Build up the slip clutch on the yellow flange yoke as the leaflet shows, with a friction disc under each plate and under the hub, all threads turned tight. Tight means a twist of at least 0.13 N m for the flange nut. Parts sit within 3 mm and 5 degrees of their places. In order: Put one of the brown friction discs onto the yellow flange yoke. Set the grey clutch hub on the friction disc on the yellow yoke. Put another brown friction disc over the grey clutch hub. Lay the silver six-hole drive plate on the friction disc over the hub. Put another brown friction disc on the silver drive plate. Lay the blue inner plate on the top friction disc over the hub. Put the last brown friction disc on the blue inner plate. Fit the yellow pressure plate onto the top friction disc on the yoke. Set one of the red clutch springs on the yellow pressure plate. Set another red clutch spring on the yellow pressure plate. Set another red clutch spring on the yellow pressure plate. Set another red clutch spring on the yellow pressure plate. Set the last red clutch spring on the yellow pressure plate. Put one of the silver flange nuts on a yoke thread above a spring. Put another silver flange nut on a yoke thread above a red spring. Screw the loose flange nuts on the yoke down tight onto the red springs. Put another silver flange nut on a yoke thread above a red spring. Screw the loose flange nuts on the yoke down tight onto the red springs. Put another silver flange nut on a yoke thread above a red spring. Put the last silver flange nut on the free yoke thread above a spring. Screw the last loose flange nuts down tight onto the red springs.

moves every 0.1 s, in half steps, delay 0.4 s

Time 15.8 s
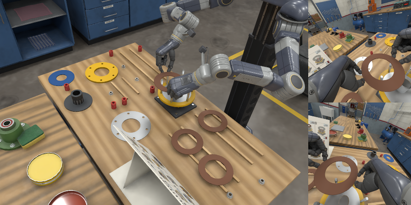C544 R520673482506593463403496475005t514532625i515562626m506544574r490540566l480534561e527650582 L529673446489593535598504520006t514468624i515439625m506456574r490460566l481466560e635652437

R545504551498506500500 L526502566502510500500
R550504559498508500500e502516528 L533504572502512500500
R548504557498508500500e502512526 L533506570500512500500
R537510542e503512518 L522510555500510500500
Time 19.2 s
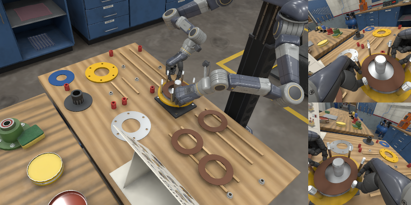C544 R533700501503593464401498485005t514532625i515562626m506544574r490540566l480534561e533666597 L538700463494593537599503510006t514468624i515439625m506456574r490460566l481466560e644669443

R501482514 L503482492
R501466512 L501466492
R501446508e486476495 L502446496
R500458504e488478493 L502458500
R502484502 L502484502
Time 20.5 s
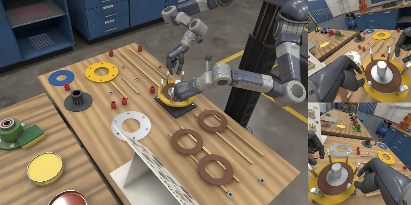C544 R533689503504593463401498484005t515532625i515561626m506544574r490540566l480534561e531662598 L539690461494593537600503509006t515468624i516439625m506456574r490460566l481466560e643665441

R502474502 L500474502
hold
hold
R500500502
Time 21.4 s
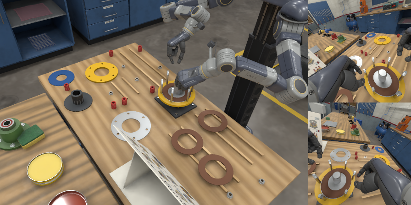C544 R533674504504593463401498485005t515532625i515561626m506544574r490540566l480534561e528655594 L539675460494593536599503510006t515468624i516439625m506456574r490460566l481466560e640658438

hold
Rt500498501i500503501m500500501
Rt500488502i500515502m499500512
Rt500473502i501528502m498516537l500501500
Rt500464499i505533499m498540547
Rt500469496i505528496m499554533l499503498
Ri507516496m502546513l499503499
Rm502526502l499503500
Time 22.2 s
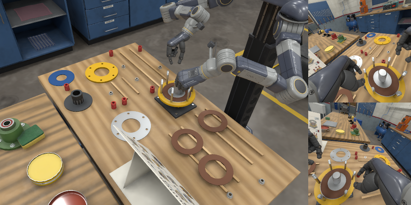C544 R533675504504593463401498485011t515528626i515566627m506543578r490540566l480534561e528655594 L539675460494593536599503510006t515468624i516439625m506456574r490460566l481466560e640658438

Rm502510500
Rl500501500
hold
hold
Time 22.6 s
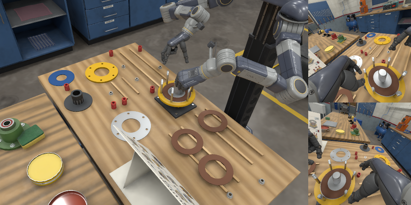C544 R533675504504593463401498485096t515489623i522603625m505601626r490540566l479537559e528655594 L539675460494593536599503510006t515468624i516439625m506456574r490460566l481466560e640658438

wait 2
B505497500
B514491501
B524484503
R490504503 B532478503
L492502503500500498500 B540473503
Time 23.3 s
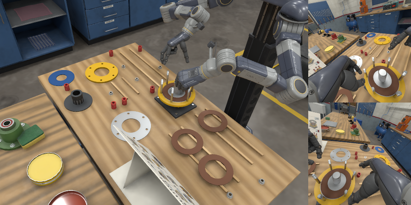C544 R533675504504593463401498485096t515488623i524602625m507606626r490540566l478539560e528655594 L539675460494593536599503510006t515468624i516439625m506456574r490460566l481466560e640658438

B546470504
B549468505
B551467505
B551466505
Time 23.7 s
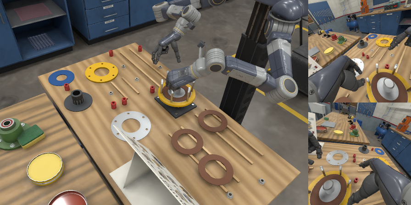C544 R519675504504593463401498484096t515488623i524602625m507606626r490540566l478539560e516655594 L526675460493593536599503511006t515468624i516439625m506456574r490460566l481466560e629658438

L502498504 B549467504
B545470504
B539474504
B532479503
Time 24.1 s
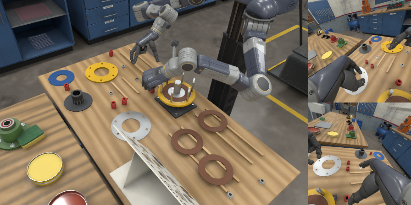C544 R493675503504593463402498483096t515488623i524602625m507606626r490540566l478539560e490655593 L501675459493593536599503512006t515468624i516439625m506456574r490460566l481466560e606658439

B523485502
B514491501
hold
hold
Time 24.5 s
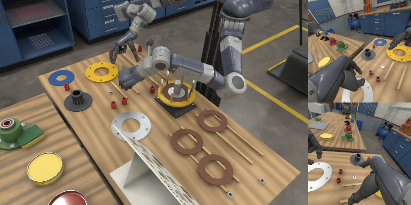C544 R470675502505593463402498481096t515488623i524602625m507606626r490540566l478539560e466655593 L478675459493593536599502513006t515468624i516439625m506456574r490460566l481466560e583658440

hold
hold
hold
hold
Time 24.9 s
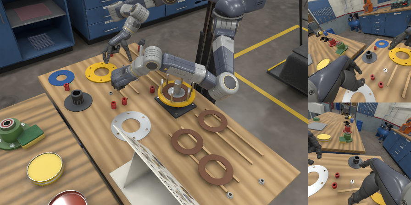C544 R465675502505593463402498481096t515488623i524602625m507606626r490540566l478539560e457655592 L473675459493593536599502513006t515468624i516439625m506456574r490460566l481466560e576658440

hold
hold
hold
hold
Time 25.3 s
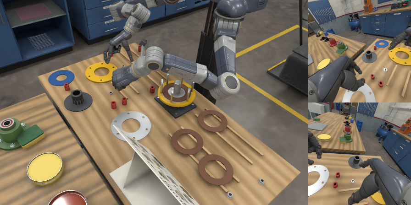C544 R465675502505593463402498481096t515488623i524602625m507606626r490540566l478539560e457655592 L473675458493593536599503514006t515468624i516439625m506456574r490460566l481466560e576658440

hold
hold
hold
hold
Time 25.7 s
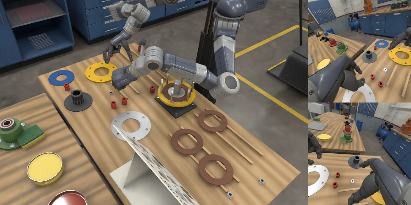C544 R466675502505593463402498481096t515488623i524602625m507606626r490540566l478539560e457655592 L473675459493593536599503514006t515468624i516439625m506456574r490460566l481466560e575658440

R490504497502496500500t500509501i500497500m500492499 L504496500498500500500
R475510492504492502500i500497500m500490499 L506492494494500498500
R453518481510484501500t500507501m500495500 L509488485490502499500
R434526472514478503500m500497500e494486506 L513484481486502497500
R420532465514474505500i501504498e494482500 L514480475482502495500
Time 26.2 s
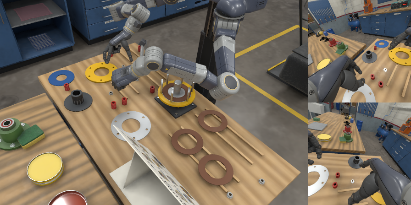C544 R465675502505593463402498481096t515488623i524602625m507606626r490540566l478539560e457655592 L473675458493593536599503514006t515468624i516439625m506456574r490460566l481466560e575658440

R413536461516470507500i501506498m500499500e493480490 L516478473480502495500
R411536462517470509500t500508501i500505499m500497501r500500499e495480478 L516478473480504497500
R409536462517470509500t500501500i500505498m500499500r500500501 L516478473480504497500
R411536462515470509500i500502498 L516478473480502497500
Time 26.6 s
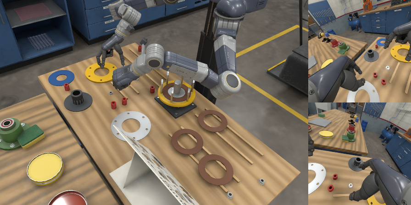C544 R456679498508595471405499470084t515497624i523595627m506598625r490540566l478539560e457654594 L475673455494595530599502513006t515468624i516439625m506456574r490460566l481466560e576655439

R415538461515470511500i500501499m500501500 L516480475482502497500
R423540461513472511500i500502498 L515482479484502497500
R433538462509476511500t500499500i501504498e512492439 L513486483488502497500
R454528473507484510500i501504498r500500499e511490449 L509490489492502499500
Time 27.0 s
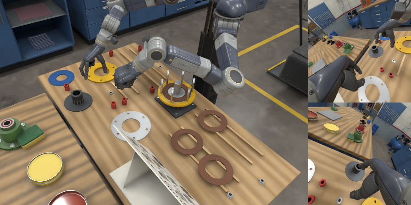C544 R436688490508599486414500449080t515501625i523598627m506595625r490540566l478539560e456650589 L478668448497599514599501510006t515468624i516439625m506456574r490460566l481466560e577648436

R475518484504490506500t500504500i500507498m500498500 L506494496494502500500
R490508493t501514501i500502500m500493500r500500497l501501498 L502496500
Rt501523500i500496500m500488499r500500497l501500497
Rt500494500i500502499m500503500r500500501l500500501
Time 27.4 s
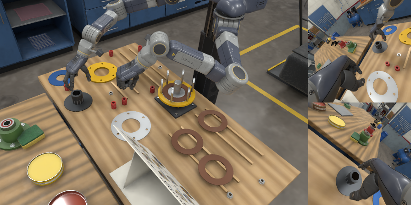C544 R418697481503600498427500432082t515498625i523595627m506596625r490540567l478539560e457648577 L481665442500600502600500508006t515468624i516439625m506456574r490460566l481466560e579644435

R502498504t499486499i500502498m500507500
Ri500502498l500500502
Rt500495499
hold
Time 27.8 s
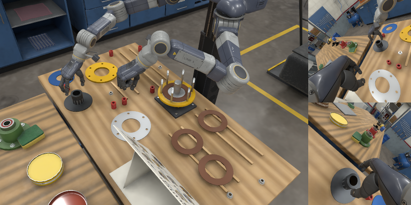C544 R414699479500600500430500429072t515507625i523597627m506591625r490540565l479539558e459647573 L482664441500600500600500508006t515468624i516439625m506456574r490460566l481466560e579644435

hold
hold
hold
hold
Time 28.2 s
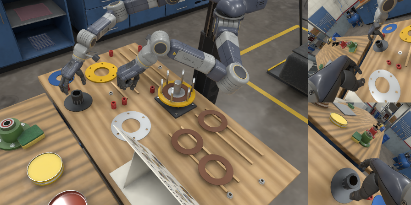C544 R414699479500600500430500429082t515498625i523596625m506595625r490540566l479539560e459647573 L482664441500600500600500508006t515468624i516439625m506456574r490460566l481466560e579644435

R502496502
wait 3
R502512504t500504500i500494500m500495500
R502526504500500502500
R500536502t500504500i500494500m500495500
R502542502t500504500i500494500m500495500
R502538502t500504500i500494500m500495500
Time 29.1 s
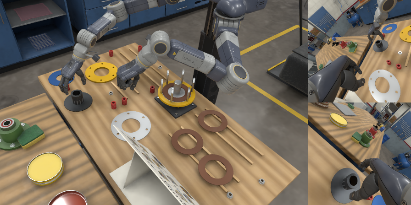C544 R415699479500600500430500429082t515498625i523596625m506596625r490540566l479539560e459647573 L482664441500600500600500508006t515468624i516439625m506456574r490460566l481466560e579644435

R502530504t500504500i500494500m500495500
R502514504t500504500i500494500m500495500
Rt500504500i500495500m500495500
Rt500504500i500495500m500495500
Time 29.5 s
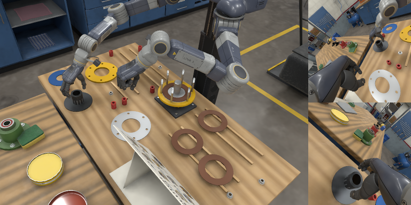C544 R414706479499600500430500429070t515503625i523588625m506589625r490540566l479539560e460651572 L482664441500600500600500508006t515468624i516439625m506456574r490460566l481466560e579644435

Rt500504500i500495500m500495500
Rt500504500i501500500m500495500
Rt500504500i500501500m500495500
Rt500504500i500501500m500501500
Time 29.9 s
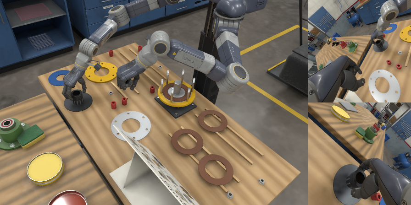C544 R415711479499600500430500429058t515508625i523581625m506583625r490540566l479539560e461653572 L482664441500600500600500508006t515468624i516439625m506456574r490460566l481466560e579644435

Rt500504500m500501500 L502498504
Rt500501500m500498500
Rt501515498i499492500m500490498r500500498l500500499
Rt502530493i499484498m499483495r500500497l501500497
